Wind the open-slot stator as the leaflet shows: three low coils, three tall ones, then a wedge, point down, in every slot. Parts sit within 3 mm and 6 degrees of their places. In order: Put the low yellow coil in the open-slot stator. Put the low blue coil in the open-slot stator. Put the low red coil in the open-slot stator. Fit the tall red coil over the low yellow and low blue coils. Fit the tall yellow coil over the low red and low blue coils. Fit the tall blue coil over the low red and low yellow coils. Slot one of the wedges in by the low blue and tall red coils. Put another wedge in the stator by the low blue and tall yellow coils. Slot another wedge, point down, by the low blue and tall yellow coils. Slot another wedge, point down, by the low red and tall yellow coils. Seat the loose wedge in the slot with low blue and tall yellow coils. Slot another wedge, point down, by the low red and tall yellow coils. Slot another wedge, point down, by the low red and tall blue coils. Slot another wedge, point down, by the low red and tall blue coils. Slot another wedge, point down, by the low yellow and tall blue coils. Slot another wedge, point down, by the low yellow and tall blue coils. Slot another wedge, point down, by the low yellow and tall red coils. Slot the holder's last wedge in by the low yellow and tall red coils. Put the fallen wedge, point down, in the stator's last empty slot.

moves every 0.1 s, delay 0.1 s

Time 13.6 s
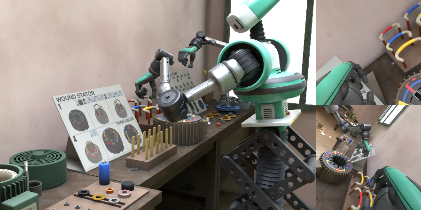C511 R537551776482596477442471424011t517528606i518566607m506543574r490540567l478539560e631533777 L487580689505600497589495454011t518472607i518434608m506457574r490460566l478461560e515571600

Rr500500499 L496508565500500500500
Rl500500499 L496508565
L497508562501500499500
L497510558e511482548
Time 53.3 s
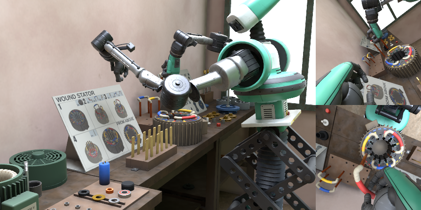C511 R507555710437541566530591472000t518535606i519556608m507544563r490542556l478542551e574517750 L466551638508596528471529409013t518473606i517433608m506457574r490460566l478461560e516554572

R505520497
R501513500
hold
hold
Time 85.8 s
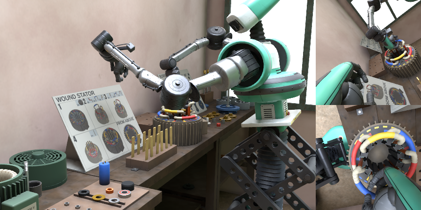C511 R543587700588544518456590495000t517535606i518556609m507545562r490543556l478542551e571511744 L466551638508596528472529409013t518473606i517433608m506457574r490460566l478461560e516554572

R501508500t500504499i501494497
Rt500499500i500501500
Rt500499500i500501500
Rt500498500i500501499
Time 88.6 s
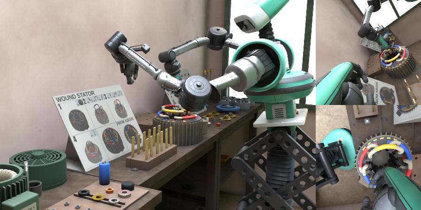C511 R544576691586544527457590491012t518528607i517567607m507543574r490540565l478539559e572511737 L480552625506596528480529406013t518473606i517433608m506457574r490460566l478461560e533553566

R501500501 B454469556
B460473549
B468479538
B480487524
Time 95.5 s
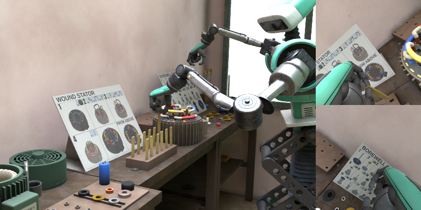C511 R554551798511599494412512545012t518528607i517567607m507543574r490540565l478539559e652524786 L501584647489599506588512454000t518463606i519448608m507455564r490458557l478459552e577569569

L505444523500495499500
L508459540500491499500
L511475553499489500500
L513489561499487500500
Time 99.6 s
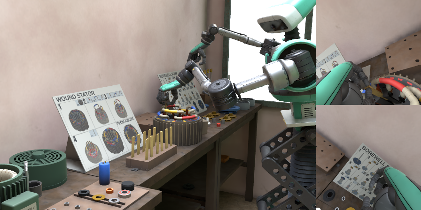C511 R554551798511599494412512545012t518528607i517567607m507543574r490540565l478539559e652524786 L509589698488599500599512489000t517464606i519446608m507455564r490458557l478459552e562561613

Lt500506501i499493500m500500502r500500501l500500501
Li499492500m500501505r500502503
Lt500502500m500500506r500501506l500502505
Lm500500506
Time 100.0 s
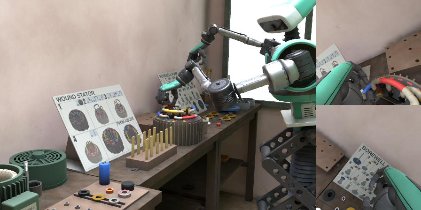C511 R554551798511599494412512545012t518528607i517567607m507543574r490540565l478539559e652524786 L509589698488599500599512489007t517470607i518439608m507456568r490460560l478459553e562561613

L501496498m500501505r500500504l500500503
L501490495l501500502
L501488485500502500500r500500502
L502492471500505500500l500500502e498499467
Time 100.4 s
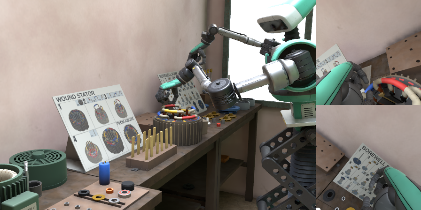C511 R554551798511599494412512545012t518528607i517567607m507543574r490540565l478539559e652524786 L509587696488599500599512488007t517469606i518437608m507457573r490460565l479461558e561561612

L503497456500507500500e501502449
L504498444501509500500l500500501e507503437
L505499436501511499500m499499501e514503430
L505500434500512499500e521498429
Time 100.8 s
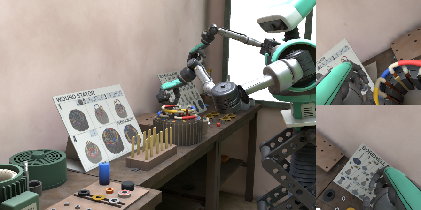C511 R554551798511599494412512545012t518528607i517567607m507543574r490540565l478539559e652524786 L511585678487599502597513478007t517469606i518437608m507457574r490460566l478461559e562562594

L505501435500512499500e527493432
L505500436500511499500e532488435
L505505443500510499500e532487445
L504515455500508499500
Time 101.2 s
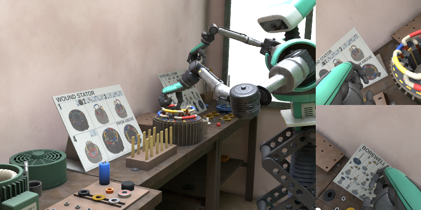C511 R554551798511599494412512545012t518528607i517567607m507543574r490540565l478539559e652524786 L513586651489599505592512463008t517469606i518437608m506456574r490460566l479461560e573559566

L502523471500505499500
L501526486
L500520495499501500500
L500510499
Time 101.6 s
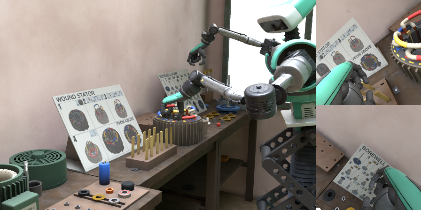C511 R554551798511599494412512545012t518528607i517567607m507543574r490540565l478539559e652524786 L514595641490599505589512457008t517469606i518437608m506456574r490460566l479461560e583557553

L500503500500500500500
L501500500
hold
L500502500
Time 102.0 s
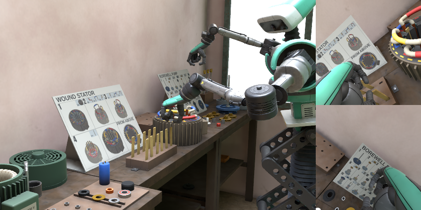C511 R554551798511599494412512545012t518528607i517567607m507543574r490540565l478539559e652524786 L514596641490599505589511457008t517469606i518437608m506456574r490460566l479461560e583558553

L500507499500501500500
L500514499
L499518500
L499516501t500495500i500505500
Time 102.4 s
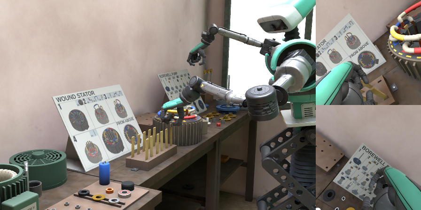C511 R554551798511599494412512545012t518528607i517567607m507543574r490540565l478539559e652524786 L514600641490599505589511456008t517469606i518437608m506456574r490460566l479461560e584559553

L500509501
L500503500i500505500
Li500505500
Lt500499500i501505500
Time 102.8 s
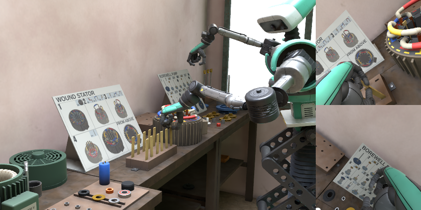C511 R554551798511599494412512545012t518528607i517567607m507543574r490540565l478539559e652524786 L514604641490599505589511456000t517464606i518442608m506456574r490460566l479461560e584560554

Lt500499500i501506499
Lt500498500i501505499
Lt500497500
Lt500500499i500501499m500500499
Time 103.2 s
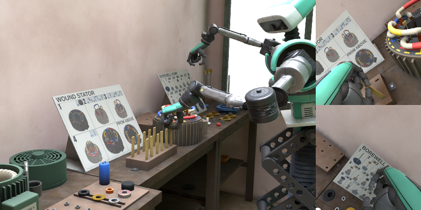C511 R554551798511599494412512545012t518528607i517567607m507543574r490540565l478539559e652524786 L514604641490599505589511456000t517463607i519447608m506456574r490460566l479461560e584560554

Lt501498498i501503498m500500497r500500497l500500497
Ll501500497
Lt500496498i500504498m500500497r500500497
Lm501500497r500500497l501499498
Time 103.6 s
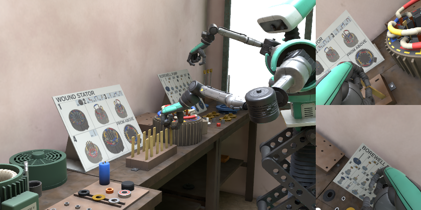C511 R554551798511599494412512545012t518528607i517567607m507543574r490540565l478539559e652524786 L514604641490599505589511456000t518463606i520448608m506456572r490460563l479461557e584560554

Lm501500497l500500498
L500500500t501496498m500500497r500500497l500500498
Lm500500497l500500498
hold
L500501500m500500497r499499498l500499498
hold
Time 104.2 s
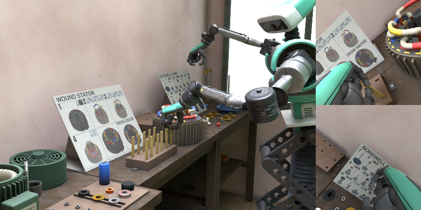C511 R554551798511599494412512545012t518528607i517567607m507543574r490540565l478539559e652524786 L514604641490599505589511456000t517463606i519448608m507456566r490459559l479460553e584560554

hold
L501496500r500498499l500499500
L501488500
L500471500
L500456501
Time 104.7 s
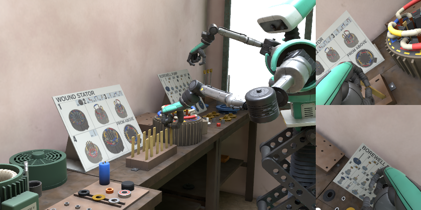C511 R554551798511599494412512545012t518528607i517567607m507543574r490540565l478539559e652524786 L514602641490599505589511456000t518463606i519448608m507456564r490458557l478459552e584560553

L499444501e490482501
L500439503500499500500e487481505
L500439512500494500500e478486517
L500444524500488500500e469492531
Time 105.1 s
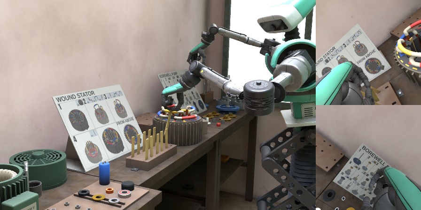C511 R554551798511599494412512545012t518528607i517567607m507543574r490540565l478539559e652524786 L514581641489599505589512456000t518463606i519448608m507456564r490457557l478459552e580553554

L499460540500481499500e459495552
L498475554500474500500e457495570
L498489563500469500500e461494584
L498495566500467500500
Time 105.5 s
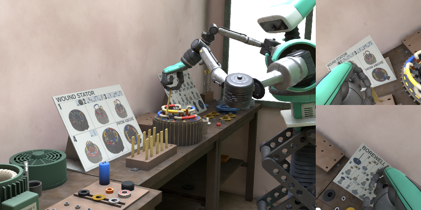C511 R554551797511599495412512545012t518528607i517567607m507543574r490540565l478539559e652524786 L513564656489599503597511480000t518463606i519448608m507456564r490457557l478459552e565551573

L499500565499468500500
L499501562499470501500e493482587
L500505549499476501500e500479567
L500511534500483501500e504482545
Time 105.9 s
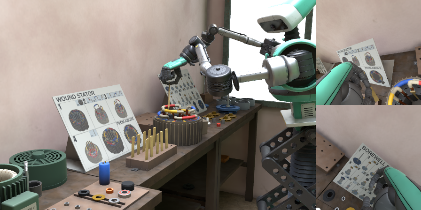C511 R554551798511599494412512545012t518528607i517567607m507543574r490540565l478539559e652524786 L512563681490599497597510524000t518463606i519448608m507456564r490457557l478459552e557546609

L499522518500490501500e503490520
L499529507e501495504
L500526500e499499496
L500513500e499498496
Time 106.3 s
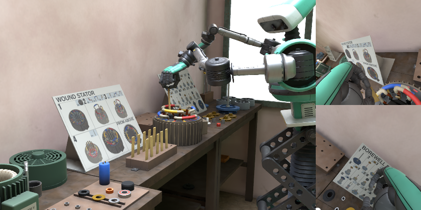C511 R554551798511599494412512545012t518528607i517567607m507543574r490540565l478539559e652524786 L512571691490599495591512540000t518463606i519448608m507456564r490457557l478459552e558541621

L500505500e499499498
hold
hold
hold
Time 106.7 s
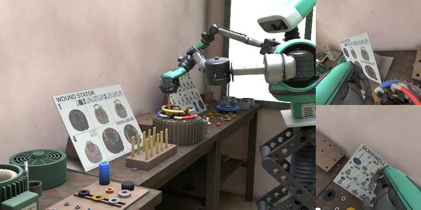C511 R554551798511599494412512545012t518528607i517567607m507543574r490540565l478539559e652524786 L512574691490599495591512540000t518463606i519448608m507456564r490457557l478459552e557540620

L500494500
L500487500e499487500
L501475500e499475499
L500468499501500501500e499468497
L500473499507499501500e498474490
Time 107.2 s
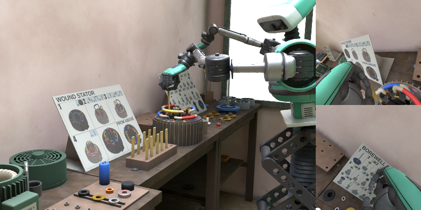C511 R554551798511599494412512545012t518528607i517567607m507543574r490540565l478539559e652524786 L512570691490599495591512540000t518463606i519448608m507456564r490457557l478459552e557535620

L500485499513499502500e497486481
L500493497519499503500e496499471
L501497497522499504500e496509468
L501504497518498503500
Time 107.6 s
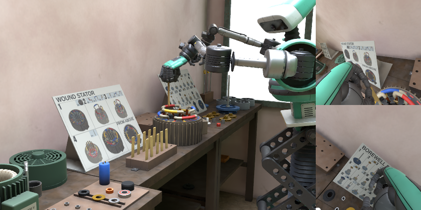C511 R554551798511599494412512545012t518528607i517567607m507543574r490540565l478539559e652524786 L512562691486598511590508542000t518463606i519448608m507456564r490457557l478459552e556529613

L500511499512499502500
L500521500
L501529500
L500524500
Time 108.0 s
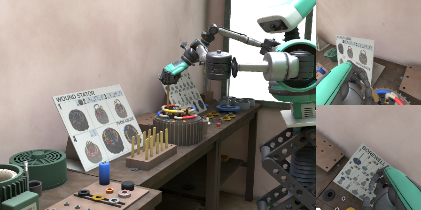C511 R554551798511599494412512545012t518528607i517567607m507543574r490540565l478539559e652524786 L512566691483594529589503545000t518463606i519448608m507456564r490457557l478459552e555535605

L500513500
hold
L501501500t500497499i501504497m500499500
hold
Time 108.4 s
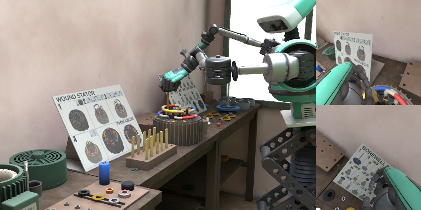C511 R554551798511599494412512545012t518528607i517567607m507543574r490540565l478539559e652524786 L512573691483594529589503545000t518463606i519448608m507456564r490457557l478459552e556538604

hold
L498500499500500499500
L496501499501500498500
L495502499501500497500
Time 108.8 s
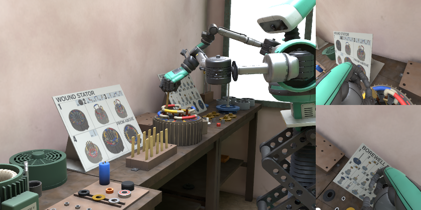C511 R554551798511599494412512545012t518528607i517567607m507543574r490540565l478539559e652524786 L512573691483594529590502545000t517463606i519448607m507455564r490457557l478459552e556538604

L495502499500501497500
L497503499
L499505499e500499499
L500507500e500499500
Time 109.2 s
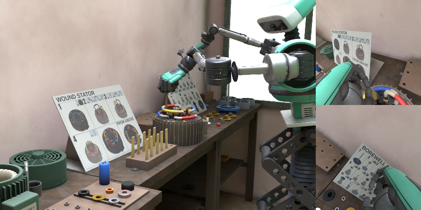C511 R554551798511599494412512545012t518528607i517567607m507543574r490540565l478539559e652524786 L510574691487595530590499544000t517463606i519448607m507455564r490457557l478459552e556539604

L500506500
L500507500
L500507499
hold
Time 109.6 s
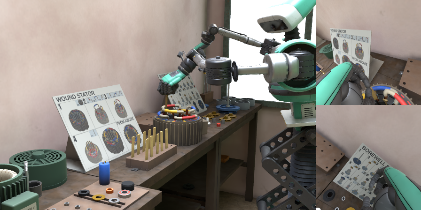C511 R554551798511599494412512545012t518528607i517567607m507543574r490540565l478539559e652524786 L510576691487595530590499544000t517463606i519448607m507455564r490457557l478459552e556539604

hold
L500504500
hold
L500502500
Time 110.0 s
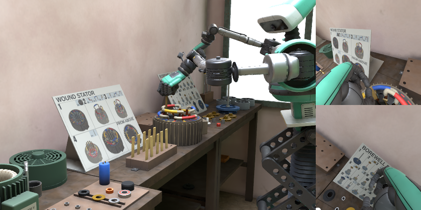C511 R554551798511599494412512545012t518528607i517567607m507543574r490540565l478539559e652524786 L510577691487595530590499544000t518463606i519448607m507455564r490457557l478459552e556539604

L500497500
L500493500
L500491500
L500493500
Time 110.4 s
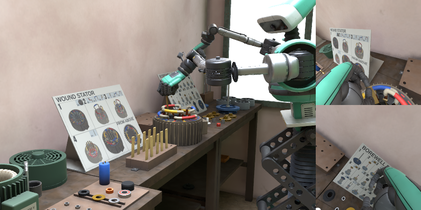C511 R554551798511599494412512545012t518528607i517567607m507543574r490540565l478539559e652524786 L510577691487595530590499544000t517463606i519448607m507455564r490457557l478459552e556539604

hold
hold
hold
L500500500501500500500t500496498i500503499
L500500500502500501500
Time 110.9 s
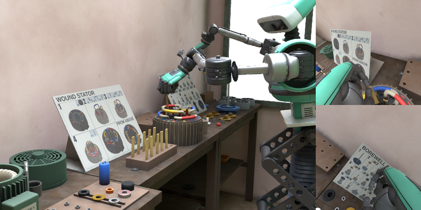C511 R554551798511599494412512545012t518528607i517567607m507543574r490540565l478539559e652524786 L510575691487595529590499544000t517463606i519448607m507455564r490457557l478459552e556538604

L500501500502500502500
L500501500501500502500
L500503500
L500505499
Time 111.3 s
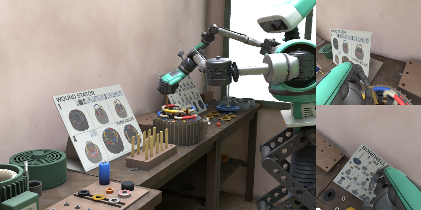C511 R554551798511599494412512545012t518528607i517567607m507543574r490540565l478539559e652524786 L510576691485594531590500544000t517463606i519448608m507455564r490457557l478459552e556539603

L500507499
L500507499
L500507500
L500507500
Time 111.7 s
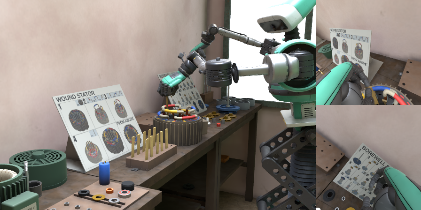C511 R554551798511599494412512545012t518528607i517567607m507543574r490540565l478539559e652524786 L510578691485594532590500544000t517463606i519448608m507455564r490457557l478459552e556540603

hold
hold
hold
hold
hold
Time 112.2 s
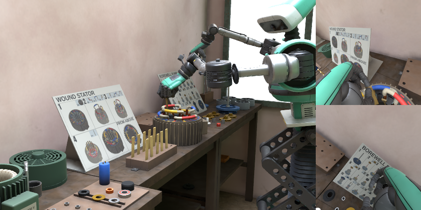C511 R554551798511599494412512545012t518528607i517567607m507543574r490540565l478539559e652524786 L510580691485594532590500544000t517463606i519448608m507455564r490457557l478459552e556541603

L500504500
L500510499
L501519499
L501523499e501507499
L500518500
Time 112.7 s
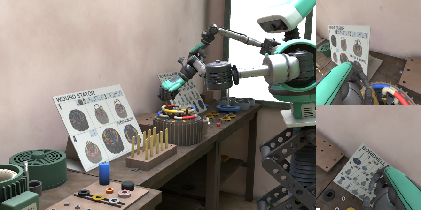C511 R554551798511599494412512545012t518528607i517567607m507543574r490540565l478539559e652524786 L510584691485594531590500544000t517463606i519448608m507455564r490457557l478459552e556543603

L500509500t501497499
L501504500t500499500i500501500
Lt500501500i500499500
Lt500501500
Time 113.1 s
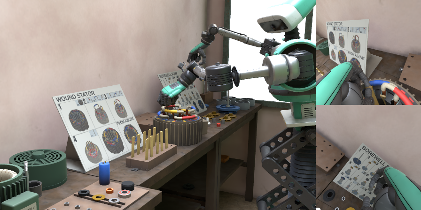C511 R554551798511599494412512545012t518528607i517567607m507543574r490540565l478539559e652524786 L510589691485594532590500544000t517463606i519448608m507455564r490457557l478459552e556545603

L500500500t500502500i500498500
Lt500503500i500497500
L500500500t500506500i499493499m500500502r500501501l500501501
Lt501505501i499492500m500501505r500502504l501502503
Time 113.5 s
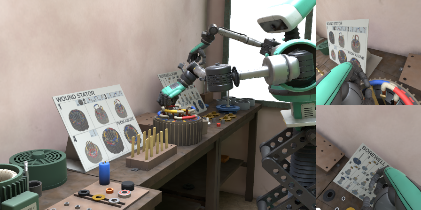C511 R554551798511599494412512545012t518528607i517567607m507543574r490540565l478539559e652524786 L510589691485594532590500544000t517466606i519445608m507455564r490457557l478459552e556545603

Lt501502500i499494500m500500506r500500504l500501502
Lm500500506r500501503l500500502
L500496498499501500500m500501505r500500502l500500502
L499491495499502500500m500500502r500500502
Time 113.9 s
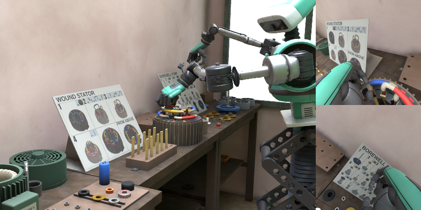C511 R554551798511599494412512545012t518528607i517567607m507543574r490540565l478539559e652524786 L510589691485594532590500544008t517469606i518437608m507456571r490458561l478460555e556545603

L496489486497507501500m500500502r500500502l500500502
L492492473495513501500r500500502
L488495458492520501500r500500502l500500502
L484497446490525502500e511488444
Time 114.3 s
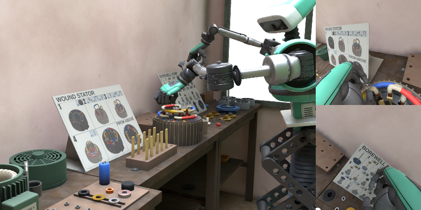C511 R554551798511599494412512545012t518528607i517567607m507543574r490540565l478539559e652524786 L508586685487595529594502535008t517469606i518437608m507456574r490459564l478460557e557543596

L483498440488529503500r500501501l501500501
L483499438488530503500r500501501
L484500439488530504500l501501501
L484500442488529505500
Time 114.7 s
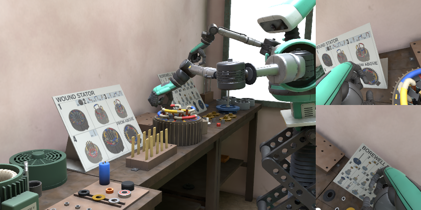C511 R554551797511599494412512545012t518528607i517567607m507543574r490540565l478539559e652524786 L502586661493598517600508496008t517469606i518437608m507456574r490460565l479460559e563539572

L487507451490524504500e522494467
L491519463493518503500
L495525477496511502500
L498525489498505501500
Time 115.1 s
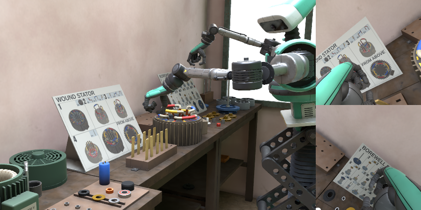C511 R554551797511599494412512545012t518528607i517567607m507543574r490540565l478539559e652524786 L497589641491599506591511461008t517469606i518437608m507456574r490460566l479461560e572537558

L499516497
L500508500
hold
hold
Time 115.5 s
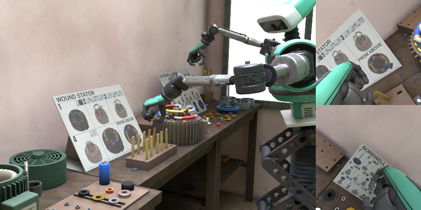C511 R554551798511599494412512545012t518528607i517567607m507543574r490540565l478539559e652524786 L496596638490599505589511457008t517469606i518437608m507456574r490460566l479461560e574540557

hold
L503505499500502500500
L505511498500503500500
L503517498
L500518500500501500500t500497500i500503500
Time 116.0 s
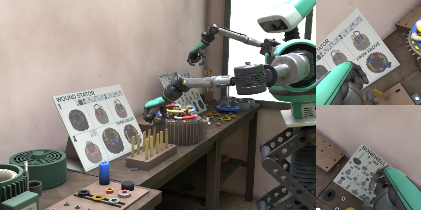C511 R554551798511599494412512545012t518528607i517567607m507543574r490540565l478539559e652524786 L497599638490599505589511455008t517469606i518437608m507456574r490460566l479461560e574540557

L499513501t500495500i501505500
L500506501i501505500
L500501500i501505500
Li500505500
